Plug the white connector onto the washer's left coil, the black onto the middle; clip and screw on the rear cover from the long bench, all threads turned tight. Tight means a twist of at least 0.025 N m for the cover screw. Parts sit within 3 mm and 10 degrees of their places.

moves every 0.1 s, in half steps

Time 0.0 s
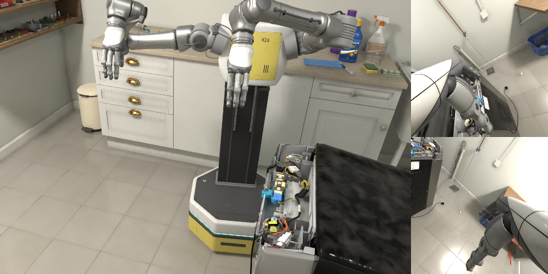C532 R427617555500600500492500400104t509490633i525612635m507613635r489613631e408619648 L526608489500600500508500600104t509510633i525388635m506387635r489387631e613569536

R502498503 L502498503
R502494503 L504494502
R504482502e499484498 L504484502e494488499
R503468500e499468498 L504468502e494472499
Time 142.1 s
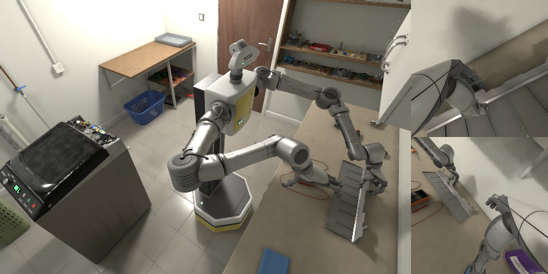C543 R593671361500600500598500481104t506461616i525642612m507643612r489643608e480629354 L709744403476597495418482555033t514474634i525425636m507424636r489457571e663659495

Lt501495500i500506500m500506500
Lt501496500i500506500m500506500
Lt501496500i500506500m500506500
Lt501496500i500506500m500506500
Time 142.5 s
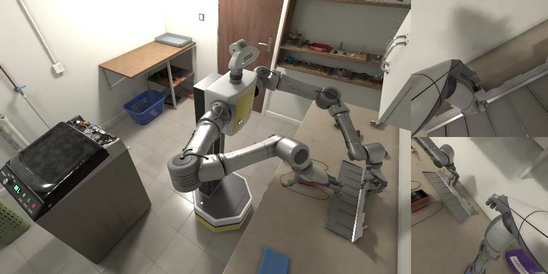C543 R593671361500600500598500481104t506461616i525642612m507643612r489643608e480629354 L709744403476597495418482555021t515469634i525432636m507432636r489457571e663659495

Lt501496500i500507500m500506500
Lt501496500i500507500m500506500
Lt501495500i500507499m500506499
Lt501495500i500507499m500506499
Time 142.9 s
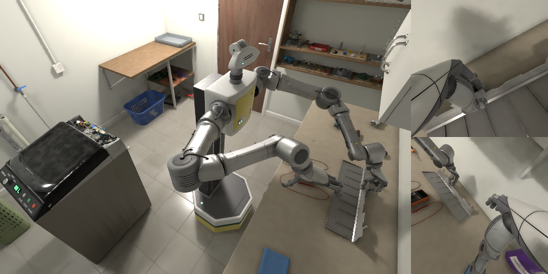C543 R593671361500600500598500481104t506461616i525642612m507643612r489643608e480629354 L709744403476597495418482555008t516464634i525440636m507439635r489457571e663659495

Lt501495500i500506500m500506500
Lt501495500i500504500m500505500
Lt501495500i500501500
Lt500499499i500502499m500501499
Lt502482493i497510496m499508495r500500498
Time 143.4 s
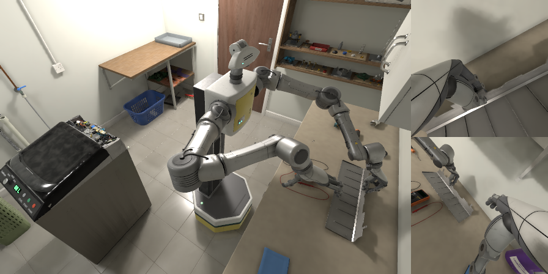C543 R593670361500600500598500481104t506461616i525642612m507643612r489643608e480629354 L709744403476597495418482555000t517460634i526444636m507443635r489457571e663659495

Lt504465482i495519491m498517490r500500497
Lt507455473i493525487m497522486r500500497
Lt506456473r500500497
Lt506456473r500500497
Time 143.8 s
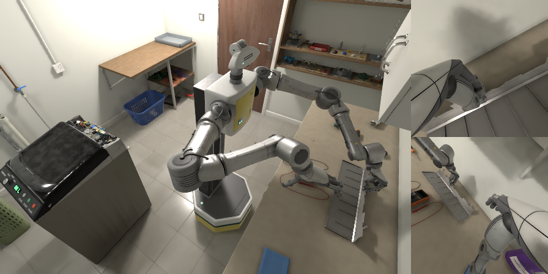C543 R593671361500600500598500481104t506461616i525642612m507643612r489643608e480629354 L709744403476597495418482555000t517458633i525446635m507445634r489457567e663659495

Lt506457473r500500497
L498496506t506457473r500499497
L498494506t506457474r500499497
Lt506457474r500499497
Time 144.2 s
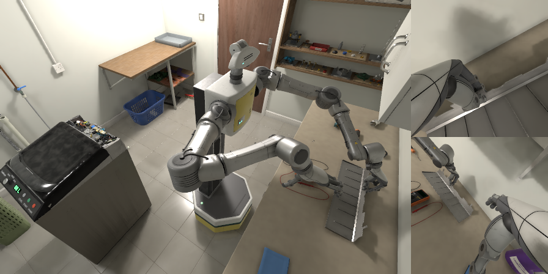C543 R593671361500600500598500481104t506461616i525642612m507643612r489643608e480629354 L709744403476597495418482555000t517458633i525446635m507445634r489456564e664659496

Lt506457474r500499497
Lt506457474
Lt506457474r500499498
L496492505t505457474r500498499
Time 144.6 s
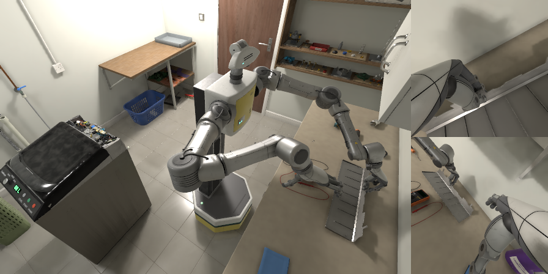C543 R593671361500600500598500481104t506461616i525642612m507643612r489643608e480629354 L709744403476597495418482555000t517458633i525446635m507445634r489455561e664658496

L496482505t505457474
L498466503t505457474e499482494
L498450503t505457473e501468496
L498436503t505457473
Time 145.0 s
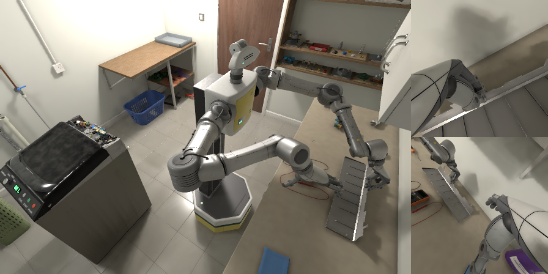C543 R593671361500600500598500481104t506461616i525642612m507643612r489643608e480629354 L709737403476597495418483555000t517458633i525446635m507445634r489453560e665654497

L496428505t505457473
L498426506t505457474m497520488
L499430504t505457473
L499442504t505456473m498519488
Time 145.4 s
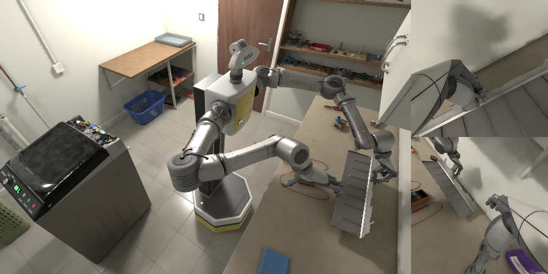C543 R593671361500600500598500481104t506461616i525642612m507643612r489643608e480629354 L709722403477597495418483555000t517458633i525446635m507446634r489453560e666645500

L498458503t505456473
L498476503t505456473
Lt505456473
Lt505456473
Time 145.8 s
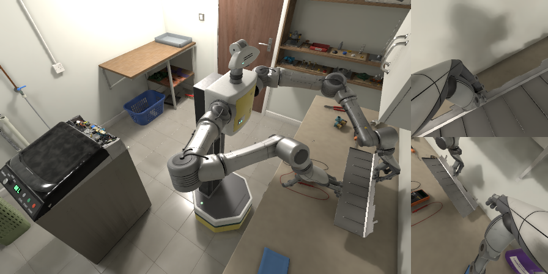C543 R593671361500600500598500481104t506461616i525642612m507643612r489643608e480629354 L709719403476597495418483555000t517458633i525445635m506446634r489453560e666642500

Lt505456473m499519489
Lt505456473
Lt505456473
Lt505456473
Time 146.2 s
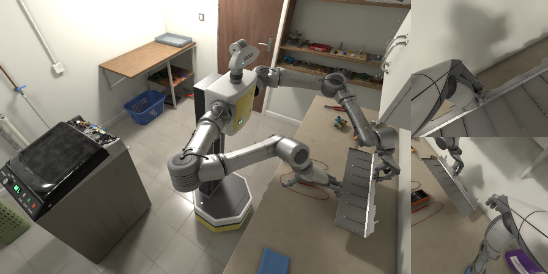C543 R593671361500600500598500481104t506461616i525642612m507643612r489643608e480629354 L709719403476597496418483555000t517458633i525445635m506446634r489453560e666642500

Lt504456474m499518489
L498498506t504456474
Lt504456473
Lt504456473
L498496503t504456473
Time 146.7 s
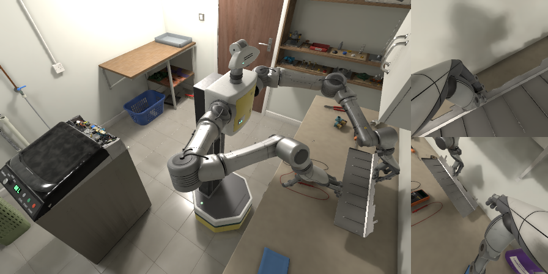C543 R593671361500600500598500481104t506461616i525642612m507643612r489643608e480629354 L709719403476597496418483555000t517458633i525445635m506446634r489453560e666642500

Rt500500499i500498502m500498502r500498502 L498494503t504456473
Rt500502501i500495505m500495505r500495505 L491488506498502496500t504456473e499488502
Ri500495505 L479480512494502491500t504456473
R499494504t501506504i500495505m500495505r500496505 L463468520489502482500t504456473
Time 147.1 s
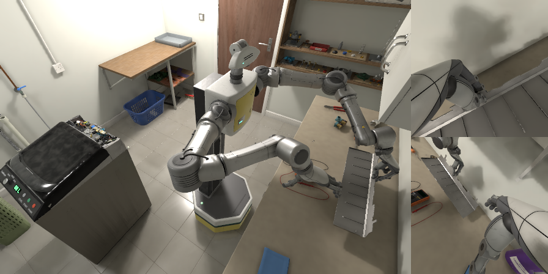C543 R593671360500600500598500481104t506463616i525638616m507639616r489639612e480629354 L707717403480598494418486556000t517458633i525446635m506446634r489453560e667639503

Rt500501500i500499500m499500500r500496504 L450458525484504474500t504456473
R498494506t499509506i500495503m500497501 L440452528482506470500t504456473
R496494505t500501501i500498502m500499502 L436452527482506470500t504456473
R499494502t499506504i500497502m500498501 L437452526482506470500t503456473
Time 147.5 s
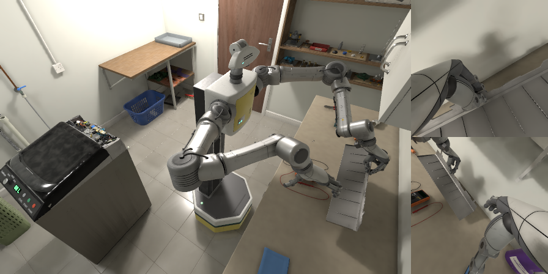C543 R593670361500600500598500481104t506469620i525634619m506636618r489635616e480629354 L697708408502599483420512558000t517458633i525446635m506446634r489453560e671633517

Rt498518509i500490505m500494503 L441454524482506470500t503456473
R500496503t500499499i500500501m500499501 L441454524482506470500t503456473e506508532
R499494504i500503499m500500501 L440454525482506470500t503456474i493524487e506508529
L440456525481506469500t503456474e505512521
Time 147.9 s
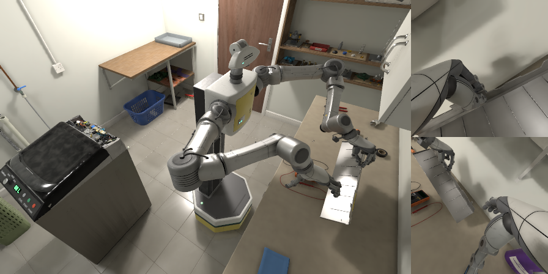C543 R593669361500600500598500481104t507472622i525632621m506634620r489635616e480628354 L685698412524593471428537558000t517458633i525446635m506446634r489453560e672635526

R499494504 L441456526481506469500t503456473e502514511
R499494504 L441454526482506467500t503456473m499518490e501514506
L441454526482504467500t503456473e500514497
R499494502 L442456525482504467500t503456473m499518489e502514494
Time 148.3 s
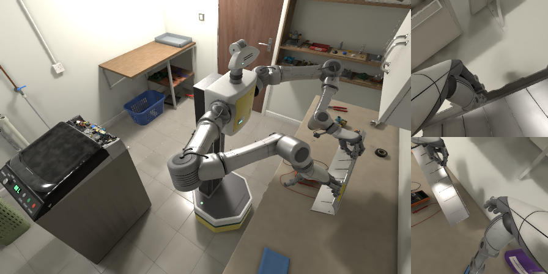C543 R593669361500600500598500481104t506468619i525634620m506634620r489635616e480629354 L673688416544579457442561554000t517458633i526446635m506445635r489453560e673637528

L441458524483504465500t503456473e502512487
R499494504 L442458525483504465500t503456473m499519488e498512479
L442460525482504467500t503456474
R499494504 L447464525482506467500t502457474
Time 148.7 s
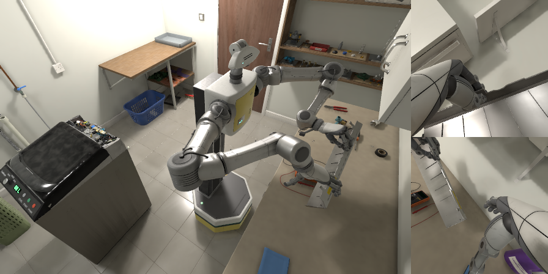C543 R593668361500600500598500481104t506468619i525634620m506634620r489635616e480628354 L661678421559560446462580547000t517458633i526447635m506445635r489453560e673639525

R499494504 L451474526485506467500t502457474e498518479
L457486528485508467500t502457474e495516479
R499494504 L463498527484510468500t502457474e498528489
L464504528481510469500t502457474e503550500
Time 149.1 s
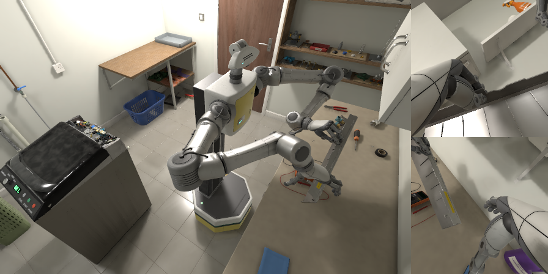C543 R593667361500600500598500481104t506468619i525634620m506634620r489635616e480628354 L651674425567538436485591538000t517458633i526447635m506445635r489453560e672643522

R500494503 L465506531481510469500t502457474e502568514
L465508531482512467500t502457473e502578528
R499494504 L466508532482512467500t502457474e500574534
R498494503 L468508531482510467500t502457474m498520487e498566533
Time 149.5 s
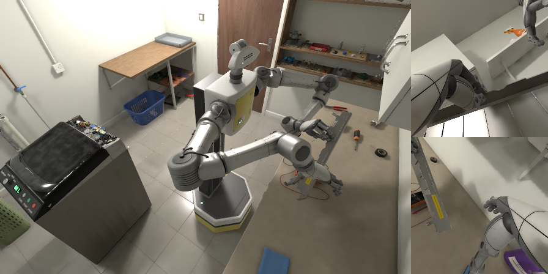C543 R593667361500600500598500481104t506468619i525634620m506634620r489635616e480628354 L643674431567513427509596525000t517457633i526446635m506444635r489453560e673658527

R498494503 L466506530480510466500t501458474e498548526
R498494503 L467506528480510466500t501458474e499524509
L467508528480512466500t501458474e499512502
R501496506 L468506526482512467500t501458475e498520513
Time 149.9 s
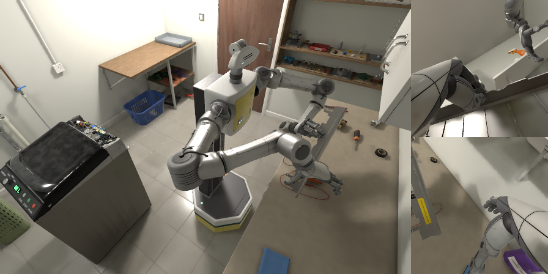C543 R593666361500600500598500481104t506468619i525634620m506634620r489635616e480628354 L635674437560487421534594510000t517457633i526446635m508444636r489453560e672664530

R506494512503502502500 L468506526482510467500t501458475e498522516
R520496534511504505500 L467506528480510466500t501458475
R536500556519506509500 L470506528480510466500t501458475
R550502571525508513500 L472504524482510467500t501458475
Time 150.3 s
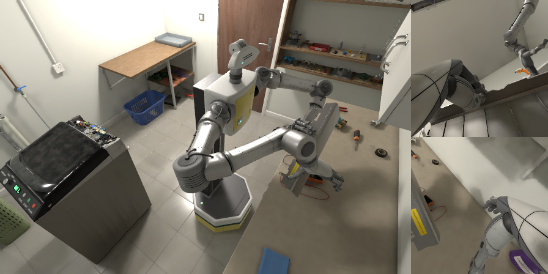C543 R596666367496600508597505478104t506468619i525634620m506634620r489635616e487629352 L627674443547464420555583494000t517457633i526446635m508444636r489453560e672667531

R557504581530510517500 L472504524482510467500t501458475
R557504588531510515500 L470504525482510467500t501458475m497521486
R557504588531510515500 L470502525482510467500t501458475e502482484
R556502590531510515500 L470500525482510467500t501459475e501478478
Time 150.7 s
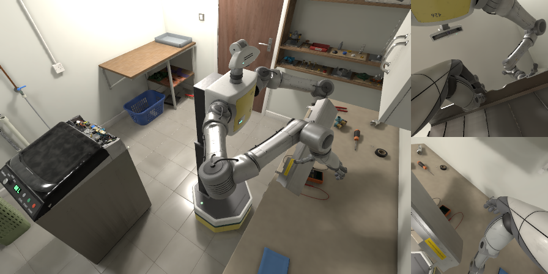C543 R608667385486594530594522474104t506468619i525634620m506634620r489635616e508632349 L620674448530445422571567480000t517457633i526446635m507444636r489453560e672665530

R557504591533510516500 L472500522482510470500t501459475m497522485
R557506588533510516500e591512507 L479502515485506477500t501459475
R558506587532510514500 L486500509489504485500t501459475
R554506586531512512500 L494498505494502491500t501459475
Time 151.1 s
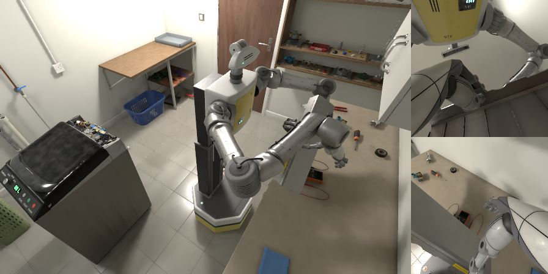C543 R620668405478582552588540475104t506468619i525634620m506634620r489635616e527634351 L615674452515434427580552469000t517457633i526446635m508444636r489453560e672662527

R550506581528510513500 Lt501459475
R537504562522508511500 Lt501459476
R523502539515506506500 L497498500t500459476
R507500518 Lt500459475
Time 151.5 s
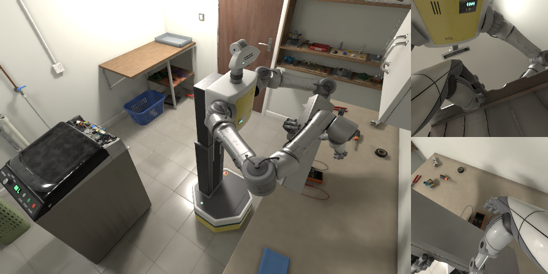C543 R629669418475571566583551477104t506468619i525634620m506634620r489635616e540638354 L615674452514433427580551469000t517457633i526446635m508444636r489453560e672662527

R498498506 L496496499498500499500t500459475
Lt500459475
Lt500459476
L499498502t500459476
